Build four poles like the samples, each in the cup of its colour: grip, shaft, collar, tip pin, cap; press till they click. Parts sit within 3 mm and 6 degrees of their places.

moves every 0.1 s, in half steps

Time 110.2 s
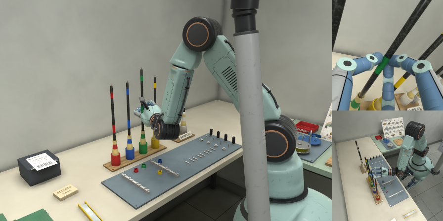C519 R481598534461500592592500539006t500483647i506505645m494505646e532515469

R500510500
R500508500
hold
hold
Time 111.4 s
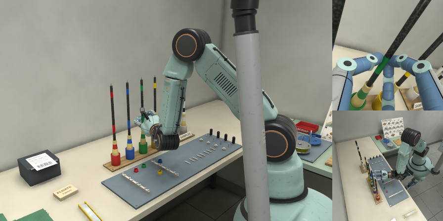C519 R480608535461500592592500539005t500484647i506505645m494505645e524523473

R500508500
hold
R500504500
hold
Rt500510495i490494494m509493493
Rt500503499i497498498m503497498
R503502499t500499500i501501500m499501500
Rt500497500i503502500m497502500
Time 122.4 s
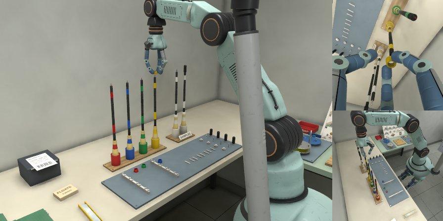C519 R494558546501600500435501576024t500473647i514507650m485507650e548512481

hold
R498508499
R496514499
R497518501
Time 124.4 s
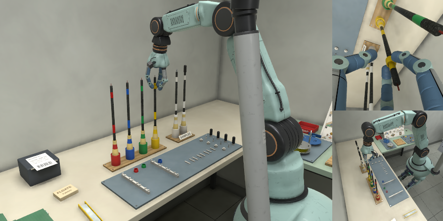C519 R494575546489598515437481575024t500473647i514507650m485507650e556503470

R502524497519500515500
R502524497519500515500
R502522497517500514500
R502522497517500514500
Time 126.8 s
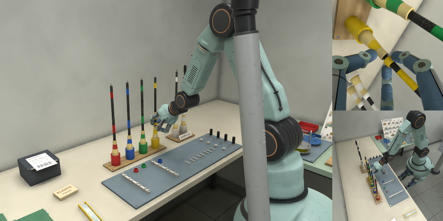C519 R494620545451564559459423549024t500473647i514507650m485507650e553505473

hold
R502502501500498500500
hold
hold
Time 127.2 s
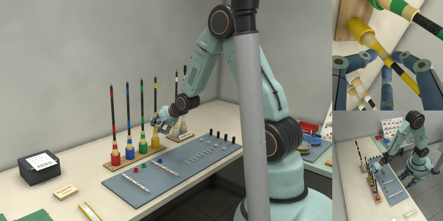C519 R494621545450564558458423549024t500473647i514508650m485507650e553506474

hold
Ri497499499m503499499
R501500498i499500500m501500500
Rt500499500i501501500m499501500
R503500495t500496500i503502500m497502500
R512494486t500494500i504503499m496503499
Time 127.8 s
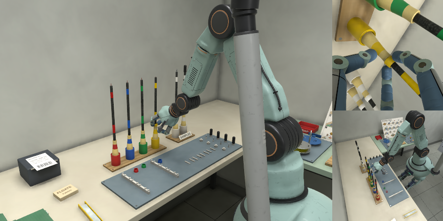C519 R495621545450564558458423549026t500472647i515508650m484508650e553506474

R520490475t500496500i511506498m490506498
R519490465498498496500t500502500i508504498m494505498
R512494457493492488500t500507500i505503498m497503498
R498504453489482478500i500500499
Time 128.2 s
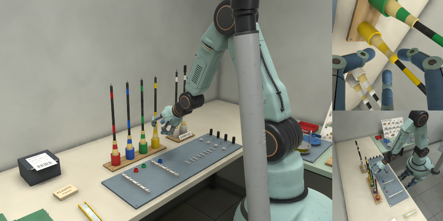C519 R498619538452567556454426549039t500471647i523513648m477513648e557502469

R487512445485474468500i499500499m501500499
R477518438482468459500m501500499
R470524434478462454500i499500499
R465528430477458453500
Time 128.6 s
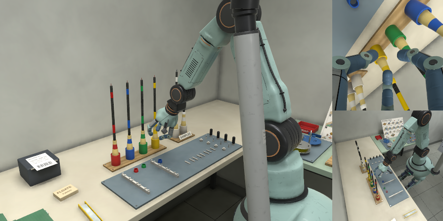C519 R495623526460583539429445545035t500475647i522513647m478513647e556501465

R464530429477456453500
R465528435477456455500
R467530439477456460500
R473530448479462466500
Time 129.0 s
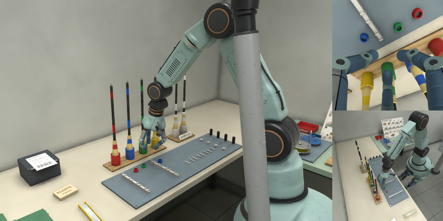C519 R488630509486598511403484520034t500475647i522513646m478513646e546506468

R478530458483468472500
R488532475488480482500
R493532488494490491500
R498520496
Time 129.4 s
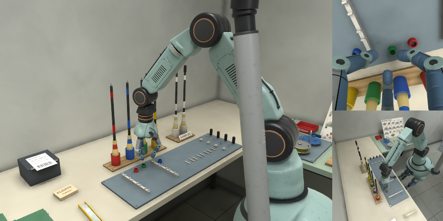C519 R485637503501600500400501504034t500475647i522513646m478513646e537513472

hold
hold
R500500500
hold
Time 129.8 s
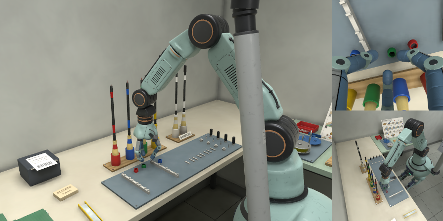C519 R485638503501600500400501504034t500475647i522513646m478513646e537513472

R500504500
R500514500
R500524500
R500530500497500501500
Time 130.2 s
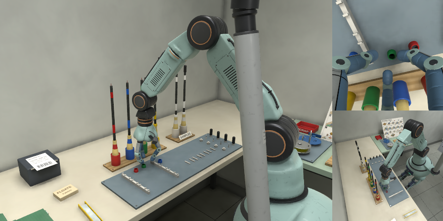C519 R485641502501600500400501504034t500475647i522513646m478513646e536514473

R500530500
R500526500500500500500
R500518500
R500510500
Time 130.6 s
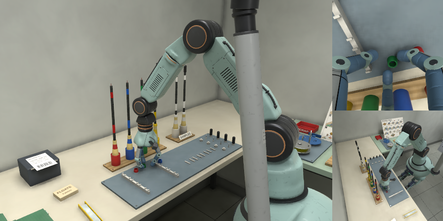C519 R484646502500600499400501504034t500475647i522513646m478513646e533517474

hold
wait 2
Ri497498501m503498501
hold
hold
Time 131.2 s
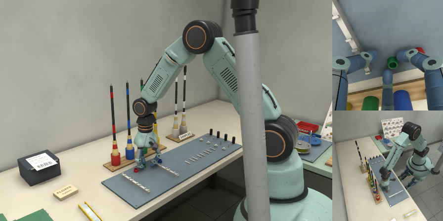C519 R485647502500600500400500504032t500475647i520512647m480512647e533517475

Ri497498501m503498501
Ri497498501m503498501
hold
Ri497498500m503498500
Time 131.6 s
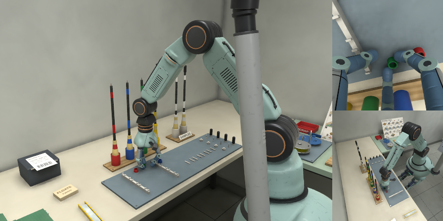C519 R485647502500600500400500504027t500475647i517510648m483510648e533517475

Ri497498500m503498500
Ri497498500m503498500
Ri497498500m503499500
Ri497499500m504499500
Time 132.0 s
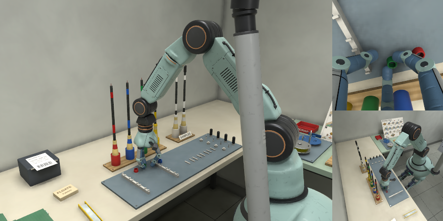C519 R485647502500600500400500504024t500475647i515508649m484508649e533517475

Ri496499500m504500500
R500498500i496500500
R501480498i494500499m506500499
R502454501500502500500
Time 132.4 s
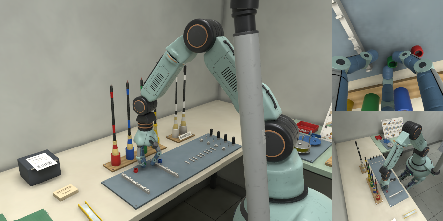C519 R485643502500600500400500504023t500475647i515508650m485509650e534516474

R502428508500512500500
R501408516498524499500
R501392523498534496500
R502382528496538495500
